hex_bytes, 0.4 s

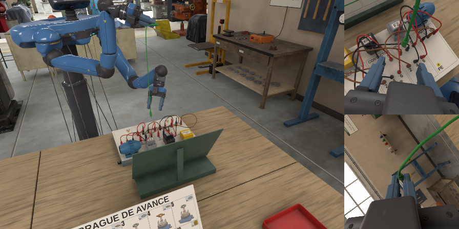R -98 163 1125, 94 35 1, -34 88 34, 11. L -117 627 1128, -19 79 -58, -95 1 32, 64. Base. Camera 846, -1 51 86, 100 2 0

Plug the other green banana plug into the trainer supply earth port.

800800800800800800FFE99B81D92F8107F8814768800800800
